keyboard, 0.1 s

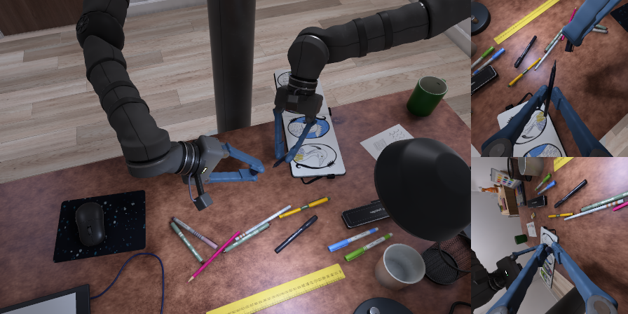R 35 634 413, 78 59 23, -53 81 -26, 11. L 115 684 490, -17 87 -47, -86 11 50, 8. Camera 772, -1 82 58, 100 1 0

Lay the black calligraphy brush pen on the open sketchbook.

R> d1 x11 L> x8
